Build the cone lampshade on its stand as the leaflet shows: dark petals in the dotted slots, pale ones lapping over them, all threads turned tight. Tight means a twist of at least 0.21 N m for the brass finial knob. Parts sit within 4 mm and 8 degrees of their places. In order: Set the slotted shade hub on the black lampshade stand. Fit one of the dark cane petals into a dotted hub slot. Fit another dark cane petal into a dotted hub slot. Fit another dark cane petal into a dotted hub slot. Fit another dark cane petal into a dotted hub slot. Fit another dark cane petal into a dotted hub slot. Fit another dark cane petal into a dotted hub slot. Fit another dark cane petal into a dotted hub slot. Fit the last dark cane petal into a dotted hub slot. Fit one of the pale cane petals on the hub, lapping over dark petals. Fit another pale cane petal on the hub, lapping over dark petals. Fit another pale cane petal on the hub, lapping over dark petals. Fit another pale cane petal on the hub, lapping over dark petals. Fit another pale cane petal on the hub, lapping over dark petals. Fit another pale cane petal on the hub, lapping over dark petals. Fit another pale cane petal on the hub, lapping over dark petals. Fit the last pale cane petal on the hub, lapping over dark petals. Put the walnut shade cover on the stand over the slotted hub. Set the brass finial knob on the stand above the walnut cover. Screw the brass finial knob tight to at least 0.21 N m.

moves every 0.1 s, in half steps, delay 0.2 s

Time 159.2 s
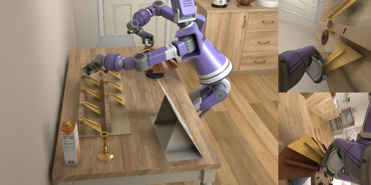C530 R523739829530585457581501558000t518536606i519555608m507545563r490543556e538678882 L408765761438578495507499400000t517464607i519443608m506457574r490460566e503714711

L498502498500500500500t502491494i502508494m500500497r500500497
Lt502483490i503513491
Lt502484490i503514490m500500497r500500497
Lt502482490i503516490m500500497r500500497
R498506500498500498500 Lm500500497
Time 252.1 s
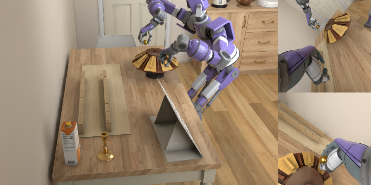C530 R517719811500600499401500488024t515527624i524566625m506567624r490543556e535662891 L543718711464592484541500409010t517471606i518435608m506456574r490459565e632706708

Ri499494499 B489500501
hold
hold
Rt501512497
Rt501510497i499495498m500495498
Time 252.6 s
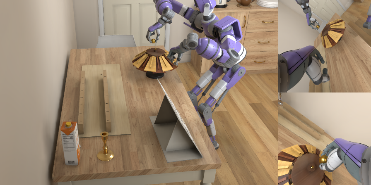C530 R526719815500600499401499488024t515527624i524566625m506567625r490543556e541662893 L551719714464592484541500409010t517471606i518435608m506456574r490459565e639706710

Rt501510498i499495499
Rt501509498i499496499
Rt502513497i499494499m500494498
hold
Rt501512497
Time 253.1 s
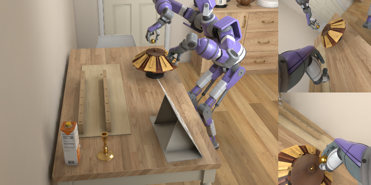C530 R526719815500600499401500488025t515527624i524566625m506567624r490543556e541662893 L551719714464592484541500409010t517471606i518435608m506456574r490459565e639706710

R500502500i499495498m500495498
R500516500t500510497
R502532502i499495499
R500530502t501512497i499494499m500494498
R500518502t501514497
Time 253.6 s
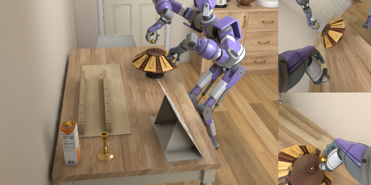C530 R526721815500600499401500488025t515527624i523566625m506567624r490543556e540663893 L552719714464592484541500409010t517471606i518435608m506456574r490459565e639706711

R500508500i499493498
hold
Rt501513497
Rt501512497i500494499
Rt501511497i500495499m500495498
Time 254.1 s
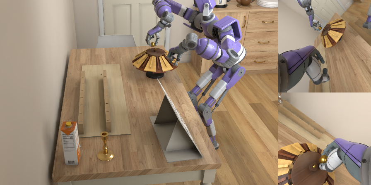C530 R526725815500600499401500488024t515527624i523566625m507567624r490543556e539665893 L551719714464592484541500409010t517471606i518435608m506456574r490459565e639706711

hold
Rt500509498i499496499
hold
hold
R519502491
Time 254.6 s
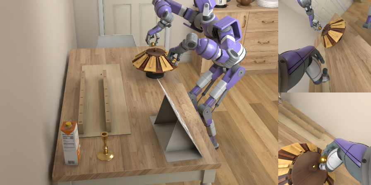C530 R526725815500600499401500488025t515527624i524566626m507567624r490543556e539665893 L551719714464592484541500409010t517471606i518435608m506456574r490459565e639706711

R534504483502502500500t501510498
R532508485
R517512492
R508512497
R502510500
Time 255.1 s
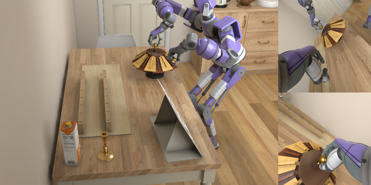C530 R532726812500600500401500489025t515527625i524566626m507567624r490543556e539664887 L552719714464592484541500409010t517471606i518435608m506456574r490459565e639706710

R500508500
R500508500t501509498m499496499
R500508500
R500506500t501508498
R500504500
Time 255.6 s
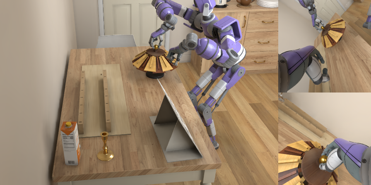C530 R532729812500600500401500489025t515527625i524567626m506567624r490543556e538665887 L551719714464592484541500409010t517471606i518435608m506456574r490459565e639706711

Rt500508498
hold
Rt500509497i499495498m500495498
R502500500500504500500
R502500500500532500500t500511497i499494498m500494498e500488468
R500500500500564500500t501516496i499491498m500491497
R500500498500590500500t502523493i499487497m500488496
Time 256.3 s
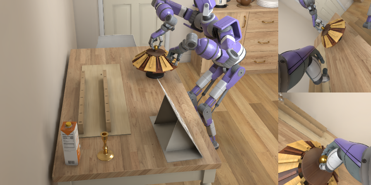C530 R532730812500600500400500492025t515528624i523567625m506568624r490543556e538665884 L551719714464592484541500409010t517471606i518435608m506456574r490459565e639706711

R500500498500606500500t502524492m500488495e509482408
R500500500500612500500t502522493i498489497m499488496e516478413
R500500500502614500500t502519494i498491497m499489496e521476422
R500500500500612500500t502517495i498492498m500491497e517488437
R500500500500610500500t501515496i499493498m500492497
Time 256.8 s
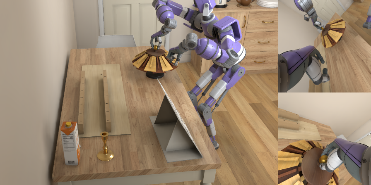C530 R532730812500600500424500565023t515528624i524566625m506567624r490543556e539661866 L551719714465592484541500409010t517471606i518435608m506456574r490459565e639706711

R500500500500612500500t501514496
R500500500500612500500t501513497i499493499m500493498e494522485
R500500502500610500500t501512497i499494499
R500500502500612500500
R500500502500612500500t501511497i499495498m499494498
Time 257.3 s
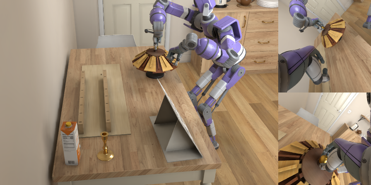C530 R531730812500600500529500596024t515528624i524566626m507567625r490543556e540664855 L551719714464592484541500409010t517471606i518435608m506456574r490459565e639706711

R500500502500610500500t501509498i499496499m499495499
R500500502500610500500t501508498i499497499m500496498
R500500502500610500500t501510498i499496499m500495498
R500500502500612500500
R500500502500610500500t502513497i499495499m500494498e502498601
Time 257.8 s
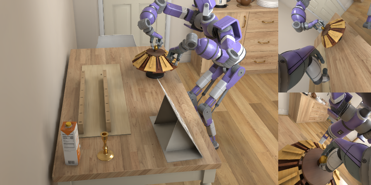C530 R531730812500600501597500523025t515527624i524566625m506567624r490543556e537667869 L551719714464592484541500409010t517471606i518435608m506456574r490459565e639706711

R500500502500612500500
R500500502500610500500e515506607
R501500504500612500500t502512497e519516608
R501502504498608502500t502509498i499496499m500495499e525512595
R502502502498592502500t501503500i500498500m500498500e524506569
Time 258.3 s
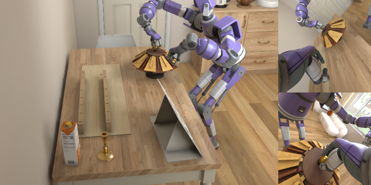C530 R531730813501600501569500427024t515528624i524566626m507568624r490543556e539668896 L552719714464592484541500409010t517471606i518435608m506456574r490459565e639706710

R502500502498570500500t500499500i500500499m500500499e518502544
R502500500500538500500t500498500i500501500m500501500
R500500500500512502500t500498500i500502500m500501500
R500500500t500498500i500503500m500502500
Rt501495500i500505500m500504500r500499502
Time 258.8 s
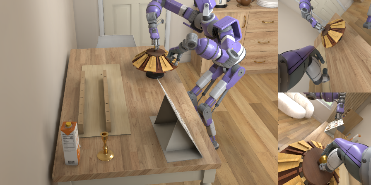C530 R532730813501600500512500401028t514526624i524568625m507570625r490543556e543668907 L552719714464592484541500409010t517471606i518435608m506456574r490459565e639706711

Rm500504500r500499505
Rm500502500r500499505
R500500500500482500500t500499500m500499501r500499505
R498502500502452502500r500499504
R498504500502422502500r500498504
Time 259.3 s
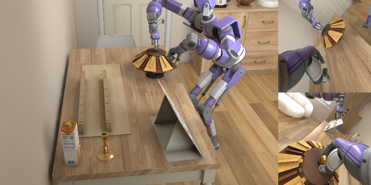C530 R532730813500600500513500401038t515521624i524573626m507574625r490542561e543669907 L552719714464592484541500409010t517471606i518435608m506456574r490459565e639706711

R498502500500402500500
R498500500500392498500
R498500500500388500500r500500501
R500502498500390500500
R500502498500388500500
